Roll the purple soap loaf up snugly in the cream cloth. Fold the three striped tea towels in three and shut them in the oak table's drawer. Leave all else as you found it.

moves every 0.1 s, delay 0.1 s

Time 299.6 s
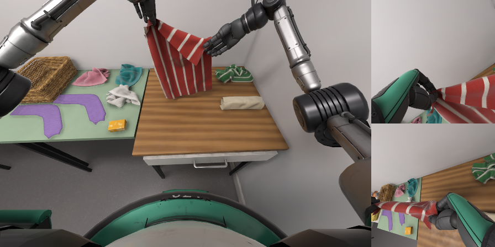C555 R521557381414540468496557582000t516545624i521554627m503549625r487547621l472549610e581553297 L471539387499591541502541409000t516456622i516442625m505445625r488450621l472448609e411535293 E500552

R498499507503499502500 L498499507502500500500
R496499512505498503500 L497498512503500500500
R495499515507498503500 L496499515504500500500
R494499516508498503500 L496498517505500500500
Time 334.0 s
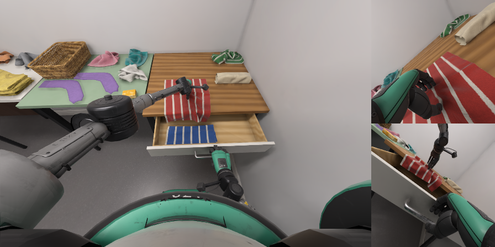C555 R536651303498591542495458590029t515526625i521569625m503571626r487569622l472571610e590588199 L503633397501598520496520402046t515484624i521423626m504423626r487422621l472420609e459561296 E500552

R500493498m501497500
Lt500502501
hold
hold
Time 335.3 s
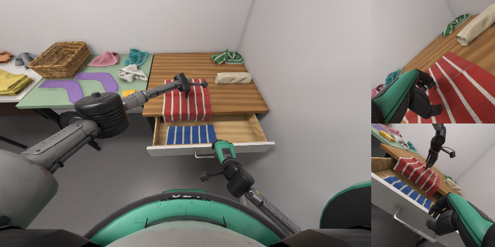C555 R537637307498595531495469595010t516534625i521560626m504558626r487558622l472561610e598587205 L500628395500599517496517402047t515485625i521423626m504423626r487422621l472420609e452560297 E500552

R501498536486500499500t501511496i500493497m500496498 L479490490495499500500
R501502540485500500500t499500500i500499500m500499500 L477490489495499500500e469493501
R501503541485500500500t500508498i500495499m500498499 L477491488495499500500
R501505535487500500500t501514494i499492497m500496498 L477492487495499500500
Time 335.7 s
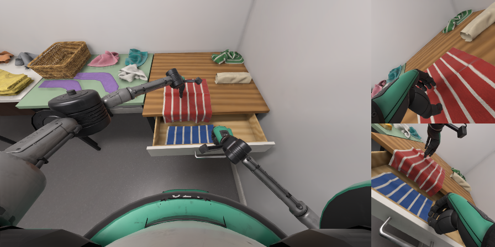C555 R538636321500599511495489599001t516540623i521555625m504555625r487557622l472559610e596593224 L492624390500599511498511401046t515484625i521423626m504423626r487422621l472420609e439558297 E500552

R500509525489500500500t500498501i500502500m500501500 L476494487495498500500
R500512517492500500500i500503501 L476496487496498500500
R500513514493500500500m500503502 L478497487496498500500
R500516509495500500500 L482498489496499500500
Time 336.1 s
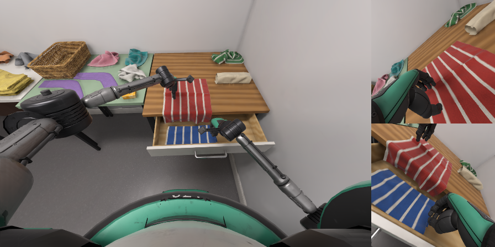C555 R538640330500600496495504600001t515539624i521556625m504556625r487557622l472559610e591596239 L482622384500600506500506400046t515484625i521423626m504423626r487422621l472420609e428557295 E500552

R500518505497500500500 L486500492496499501500
R500517501 L490501494497500501500
R500513500 L493501496498500500500
R500508499500500500500 L496501498
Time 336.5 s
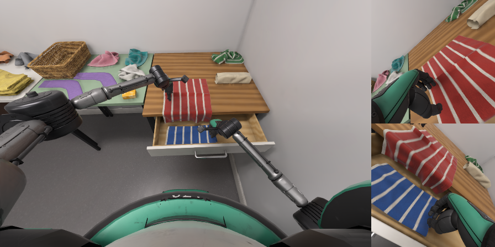C555 R538647332500600491495509600003t515538624i521556625m504556625r487557622l472559610e588597242 L477622381500600501501501400046t515484625i521423626m504423626r487422621l472420609e422557293 E500552

L498500499499500500500
hold
L500500500
hold
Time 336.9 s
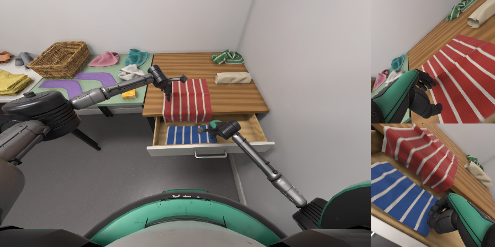C555 R538648332500600491495509599003t515538624i521556625m504556625r487557622l472559610e588597242 L476622381500600500502500400046t515484625i521423626m504423626r487422621l472420609e422557293 E500552

hold
R500499498
R500499495
R500500491
R501500489
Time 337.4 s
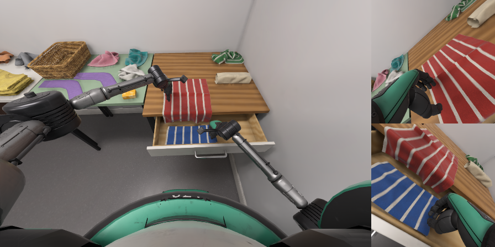C555 R538648331500600491495509600003t515538624i521556625m504556625r487557622l472559610e588597241 L476622381500600500502500400046t515484625i521423626m504423626r487422621l472420609e422557293 E500552

R501500487
R501500485e508497490
R500500480
R500500476
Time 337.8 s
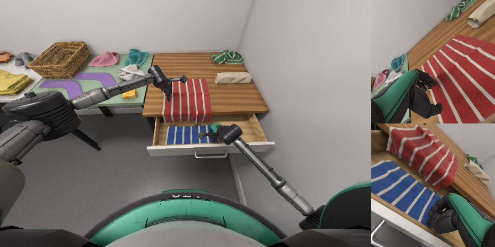C555 R538648326500600492495508600003t515538624i521556625m504556625r487557622l472559610e591596237 L476622381500600500501500400046t515484625i521423626m504423626r487422621l472420609e422557293 E500552

R500501471t499494502
R500502468t499487504
R500502467t499483505 L500498498
R500503468t499481505
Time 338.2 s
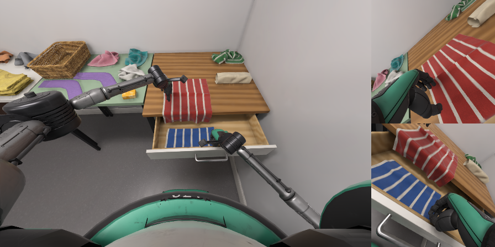C555 R538648317500600492495508600000t515549621i521559626m504556626r487557622l472559610e594595230 L476622380500600500501500400046t515484625i521423626m504423626r487422621l472420609e422557292 E500552

R500503473t499479506
R500503479t499477506
R500503486t500477505
Rt500477504
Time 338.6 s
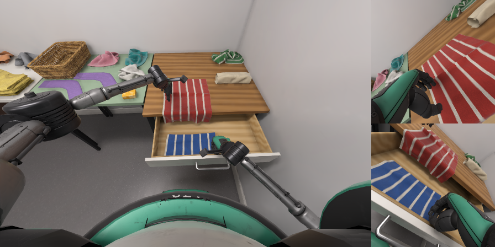C555 R539647308500600492495508600000t515544623i521557626m504556625r487557622l472559610e597593223 L476622380500600500501500400046t515484625i521423626m504423626r487422621l472420609e422557293 E500552

Rt501478503
hold
Rt501481503
hold
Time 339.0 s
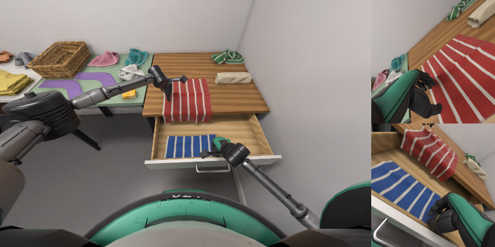C555 R539647307500600492495508600004t515537624i521556625m504556626r487557622l472559610e597592223 L476622380500600500501500400046t515484625i521423626m504423626r487422621l472420609e422557292 E500552

hold
R500504491
R500504487
R500504485t501485502
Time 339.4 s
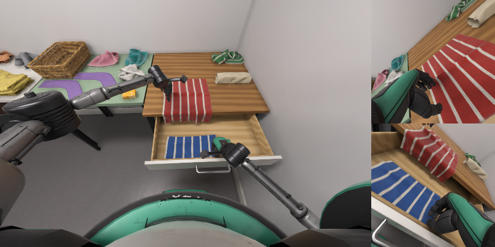C555 R539647307500600492495508600006t515535625i521556625m504556625r487557622l472559610e597592222 L476622380500600500501500400046t515484625i521423626m504423626r487422621l472420609e422557292 E500552

R500504485
R500504485
R500504485t501485502
R499504488t500486502
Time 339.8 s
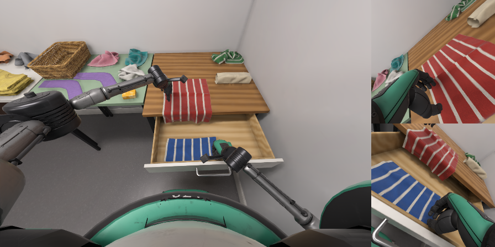C555 R539647303500600492495508600005t515536625i521556625m504556625r487557622l472559610e598591220 L476622380500600500501500400046t515484625i521423626m504423626r487422621l472420609e422557292 E500552

hold
hold
hold
R500504492t501486502
R500504488
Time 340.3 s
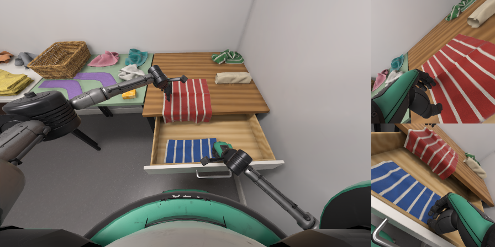C555 R539647301501600492495508600005t514537624i521556625m504556625r487557622l472559610e599590218 L476622380500600500501500400046t515484625i521423626m504423626r487422621l472420609e422557292 E500552

R500504486
R500504487t501484503
R500504490
Rt501483503
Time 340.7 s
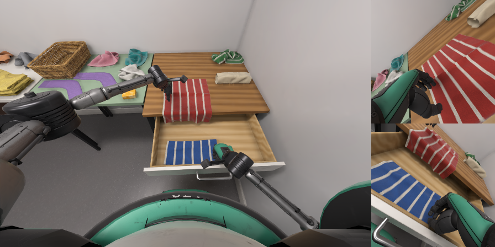C555 R539647299500600492495508600003t515539624i521556625m504556625r487557622l472559610e600589216 L476622380500600500501500400046t515484625i521423626m504423626r487422621l472420609e422557292 E500552

R499504494
hold
hold
R500504491
R500504488
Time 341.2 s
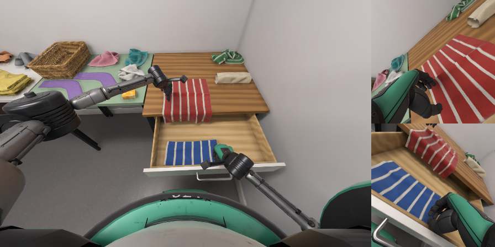C555 R539647298500600492495508600003t515538624i521556625m504556626r487557622l472559610e600589216 L476622380500600500501500400046t515484625i521423626m504423626r487422621l472420609e422557292 E500552

R500504486t501483503
R499504486
Rt501482503
hold
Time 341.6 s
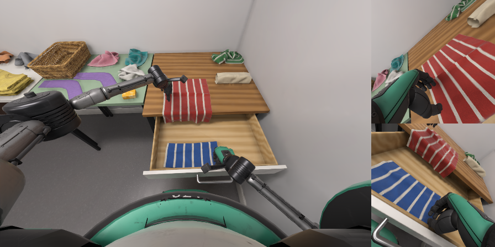C555 R540647295501600492495508600004t515538624i521556625m504556626r487557622l472559610e601588214 L476622380500600500501500400046t515484625i521423626m504423626r487422621l472420609e422557292 E500552

Rt502483503
hold
R500504493e503498500
R500504489e504496496
R500504485t502485503
R499504486
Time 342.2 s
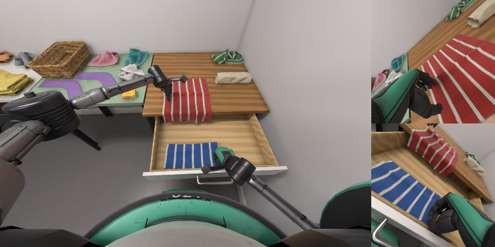C555 R540647294501600492495508600005t515536625i521556625m504556625r487557622l472559610e602587214 L476622380500600500501500400046t515484625i521423626m504423626r487422621l472420609e422557292 E500552

Rt502485502
R499504494t502486502
Rt503487501
R499503496t503485501i500502500m500502500r500502500l500502500 Lt500502500i500498500m500498500r500498500l500498500
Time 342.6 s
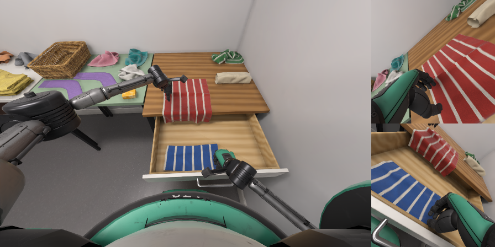C555 R540647292501600492495508600005t515536625i521556625m504556625r487557622l472559610e602586212 L476622380500600500501500400046t515484625i521423626m504423626r487422621l472420609e422557292 E500552

R499501499t503479500i500507500m500507500r500507500l500507500 L500499498
R498499504t503471500i500513500m500513500r501509499l501509500
R498494510t502464498i500517500m500517500r501513500l500512500 L499500497500501500500
R498491515t502463497i500517500m500516500r500516500l499517500 L499500496
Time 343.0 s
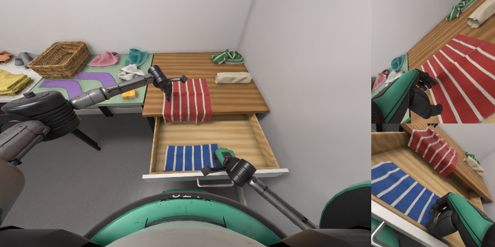C555 R539647294501600492495508600023t516527624i521565625m504565625r488564621l473566610e602587213 L476622380500600500501500400049t515486625i521421626m504421626r487421621l472419609e421557292 E500552

R498487522m500511500l500513500 L499500495500501500500
R497485528t500479497r499509500l500509499 L499500496500501500500
R497482536501499500500t500497499r500504500 L499501496
R497481541502499500500t498515502 L499502496500501500500e496497499
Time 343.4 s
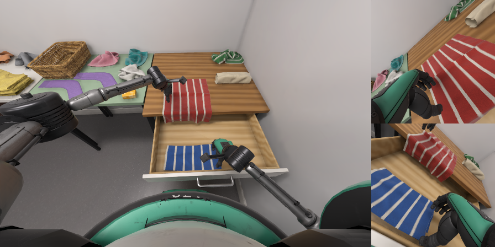C555 R538641304501600491495509600070t518494621i521579625m504579626r487579622l472581609e599591220 L476622379500600500500500400049t515486625i521421626m504421626r487421621l472419609e420557292 E500552

R498480543502499500500t497518503 L499502496500501500500
R497480542502499500500t498515502 L499501497
R497482542502499500500 L499502496500501500500
R497483543502499500500 L499501496
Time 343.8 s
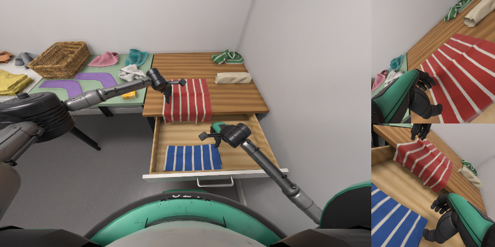C555 R537634322501600494493506600052t515512624i521579625m504579626r488580622l472582609e594595234 L476623377500600500499500400049t515486625i521421626m504421626r487421621l472419609e419556291 E500552

R497485544502499501500 L499502496500501500500
R496486544502499501500 L500502496500501500500
R496488544502499500500 L499503496500502500500
R496488544503499500500 L499502496
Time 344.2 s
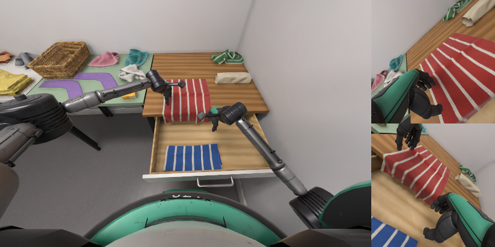C555 R535628340500600496492504600050t515514624i521579625m504579626r488580622l472582609e588596248 L475624376500600500497500400049t515486625i521421626m504421626r487421621l472419609e417557291 E500552

R496488544503499500500 L499502496
R496488543503499500500 L499502496500501500500
R496491540 L499503496
R497496535502499500500 L499504497500501500500
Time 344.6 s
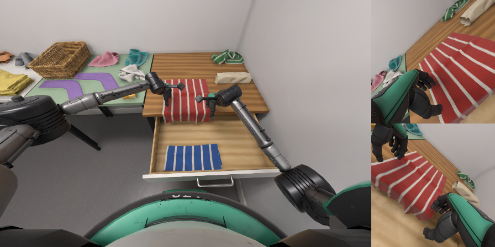C555 R533623358500600499490501599050t515514624i521579625m504579626r488580622l472582609e581593262 L475625374500600500495500400049t515486625i521421626m504421626r487421621l472419609e416557290 E500552

R498504528 L500505497
R498510521 L500507497
R498513518501499500500 L500508496
R498513517 L500508496
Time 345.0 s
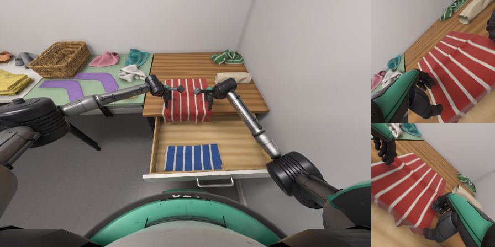C555 R532625369500600499489501599050t515514624i521579625m504579626r488580622l472582609e576590271 L475628373500600500495500400049t515486625i521421626m504421626r487421621l472419609e415558289 E500552

R498512514 L499506497
R498508510 L499504499
R500504505 L500502500
hold
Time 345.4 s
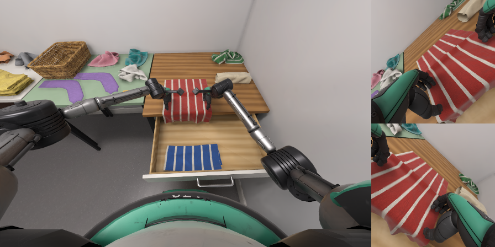C555 R531630374500600500488500599050t515514624i521579625m504579626r488580622l472582609e573588274 L475630372500600500495500400049t515486625i521421626m504421626r487421621l472419609e415559288 E500552

L500500499
hold
R500500500
R500504500 L500504500
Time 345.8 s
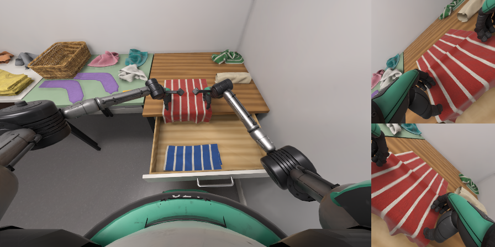C555 R531630375500600500488500599050t515514624i521579625m504579626r488580622l472582609e572588275 L475630372500600500495500400049t515486625i521421626m504421626r487421621l472419609e415560288 E500552

R500507501 L500508501
R500510500 L501510501
R500509500 L501509501
R500506500 L500506501
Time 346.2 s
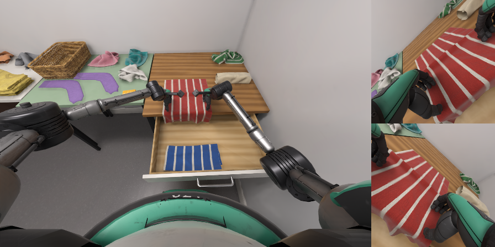C555 R531633375500600500488500599050t515514624i521579625m504579626r488580622l472582609e572589274 L475633372500600500495500400049t515486625i521421626m504421626r487421621l472419609e416561288 E500552

hold
hold
Lm500499500
hold
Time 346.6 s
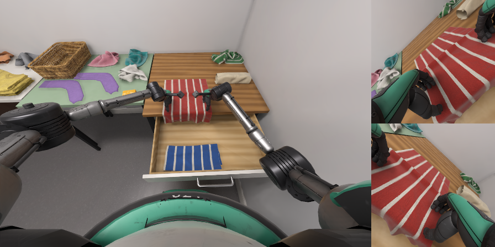C555 R531634375500600500488500599050t515514624i521579625m504579625r488580622l472582609e572589274 L475634372500600500495500400050t515486625i521421626m504421625r487421621l472419609e417561289 E500552

Rt499501500
R500501500 Li500499499
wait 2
Rt500504500i500496500m500496500r500496500l500495500 Lt500496500i500504500m500504500r500504500l500504500
Rt500509500i500491500m500490500r500490500l500489500 L500501500t500490500i500510501m500509500r500509500l500510500
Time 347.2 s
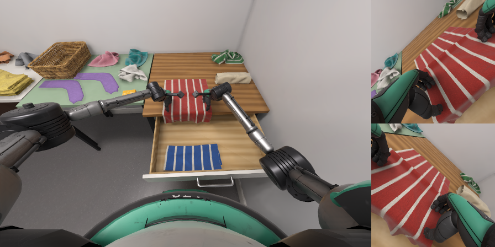C555 R531634375500600500488500599050t515514624i521579625m504579625r488580622l472582609e572589275 L475634372500600500495500400050t515486625i521420625m504421625r487421621l472419609e417561289 E500552

Rt500512500i500488500m500488500r500488500l500487500 Lt500488500i500511501m500512500r500512500l500512500
Rt500511500i500488500m500488500r500488500l500488500 Lt500488500i500512500m500512500r500512500l500512500
Rt500511500i500495500m500494500r500494500l500495500 Lt500489500i500506500m500505500r500505500l500505500
Rt500504500i500495500m500495500r500495500l500496500 Lt500495500i500506500m500505500r500505500l501504500
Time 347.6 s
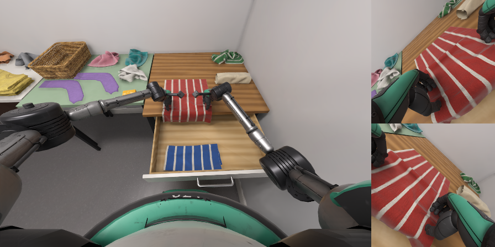C555 R531634375500600500488500599029t515524624i521568625m504568626r488568622l472569609e572589275 L475634372500600500495500400029t515476625i521431626m504432625r487432621l472431609e417561289 E500552

Rt500504500i500497500 Lt500495500i500504500m500503500
Rt501502499r500494500l500495500 Lt501496498i500504499r500507500l500506500
Rt501507498i500496499m500497499r500494500l500494500 Lt501490497i500506498m500504499r500507500l500507500
Rt501511497i500495498m500496498r500494500 Lt501490497i499506498
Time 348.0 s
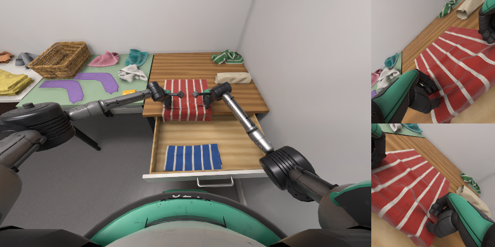C555 R531634375500600500488500599019t515529624i521563625m504563626r488563622l472564609e572589275 L475634372500600500495500400018t515470625i521437625m504437625r487438621l473435609e417561289 E500552

R500501500m500497499 Lm500503499
Lt500496499
Lt500499500
Ri500499500m500499500l500499500 Lt500501501i500499501r500501500l500501500
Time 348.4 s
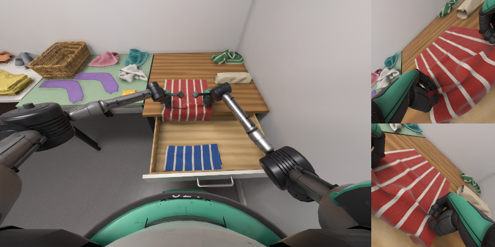C555 R531634375500600500488500599005t516539622i521559624m504560624r488557622l472560609e572589274 L475635372500600500495500400004t516461622i520443624m504440624r487443621l473441609e417561288 E500552

Lt500503501m500500501
Rt500502500i500498500m500498500r500499500 Lt500501501i501500501
Rt501513496i499492498m500496499l500499500 Lt501489496i500506498m500504499r500501500l500501500
R500501500t503524489i499486495m500493497 L500501500t503476489i500513495m500507497r500502500l500502500
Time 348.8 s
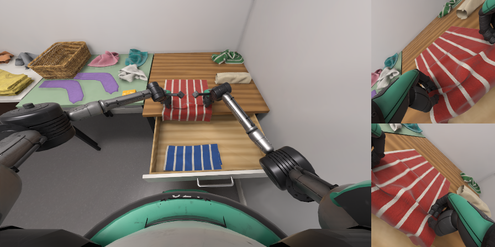C555 R531634375500600500488500599004t516540622i521558624m504559624r488557622l472559609e572589274 L475634372500600500495500400006t516463623i520443624m504441625r487444621l472442609e417561288 E500552

Rt503525487i499485494m500492496r500498500l500498500 Lt503472485i499515493m500509496
Rm500493497r500498500l501497500 Lt503474486
Rt503523488i499484494r500498500 Li499516494r500501500l500501500
Ri500483493m501493498r500498500 Li499517493m501506498l500501500
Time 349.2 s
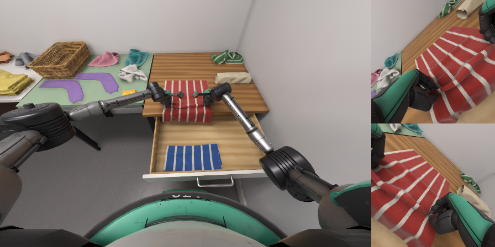C555 R531634375500600500488500599000t516545621i520557624m504555623r488555622l472557609e572589274 L475635372500600500495500400000t515456621i521443624m504445623r487446621l472444609e417561289 E500552

Rt503523488i500482493l500499500 Lt504476488r500501500
Rt504524487m501492497r500498500l500498500 Li499518493m501507498r500502500l500502500
Rt503524487 Lt505475487
Ri498481492m500492497r500498500l500498500 Li500519492m500508497r500502500
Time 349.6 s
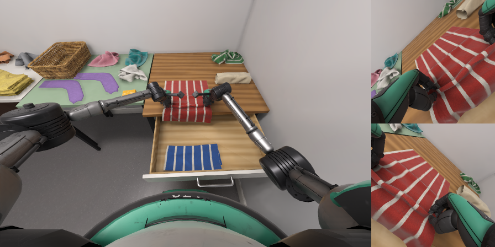C555 R531634375500600501488500599000t517545621i522557625m504554624r488553622l473555609e572589274 L475634372500600500495500400000t514455621i520443625m504445624r487447621l472445609e417561289 E500552

Lt504474486m500509496r500502500l500502500
Rt503525487
Ri496481492m501493497r500499500l500499500 Li492514494
hold
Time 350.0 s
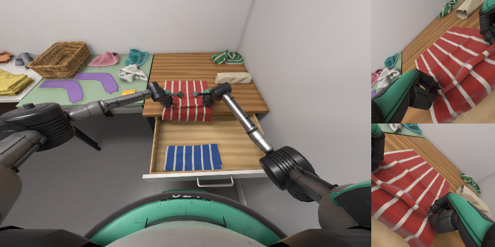C555 R531634375500600501488500599000t517546621i524556625m504552623r488551622l473553609e572589274 L475634372500600500495500400000t516453620i529448624m504445624r487449621l472447609e417561289 E500552

R500499500t503525486r500499500l500499500 L500499500
R500496500i500479491m501493497l500499500 L499496500i494517492m501510496r500501500
R501492500i501478491e505497502 L499491500l500501500
R501487500 L499487500
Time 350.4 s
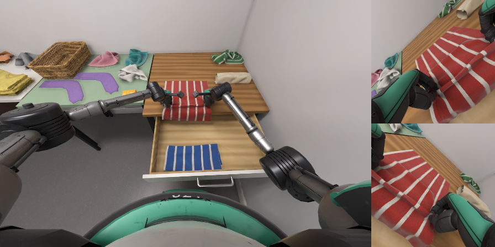C555 R531633375500600500488500599000t516546621i518558626m504551623r488550622l473552609e572589274 L475634372500600500495500400000t514452620i526446625m504445625r487450621l472448609e417561288 E500552

R501481500r500499500 L500481500t504476487i491514494
R501476500501500501500t503526486l500499500 L501477500501500500500e493489502
R502473500502500501500 L501473500502500500500i493515493e492488502
R503473500i500477490 L500473500502500500500t507476487i497519491m500512495r500501500l500501500e492489500
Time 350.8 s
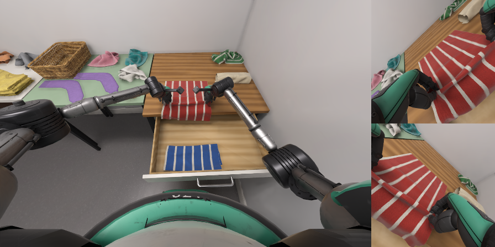C555 R531626375500600501488499599000t517546621i519558626m504551624r488549622l473551609e574587275 L475627372500600501495501400000t512452620i522446625m504444625r487450621l472449609e415558289 E500552

R502476501502500500500m501492496 L501476500
R501482501r500499500 L501482500501500500500
R501491500 L500491499t507475486r500501500
Rt501526485 L500496500
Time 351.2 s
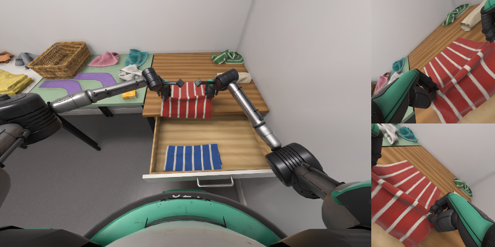C555 R532617375500600503488497599000t519546622i523558626m505551624r488549622l473550609e575586276 L475618373500600503495503400000t512452621i524446625m502444626r487451622l472450609e412555289 E500552

R500499500 L500499500
hold
hold
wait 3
R502492501 L501492501
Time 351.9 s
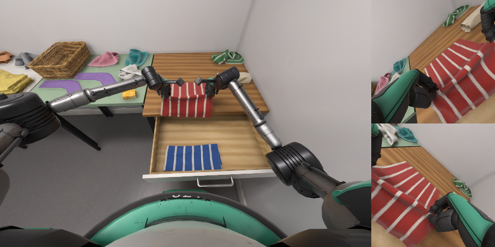C555 R532616375500600503488497599000t519546622i523558626m505551624r488548622l473550609e575586276 L475617372500600503495503400000t512451621i524446625m502444626r487452622l472450609e412554289 E500552

R503484501501500500500 L502483501501500500500
R505473502 L504472502
R505466502501500500500 L505467502501500500500
R506461503502500500500 L505463503501500500500e499484505
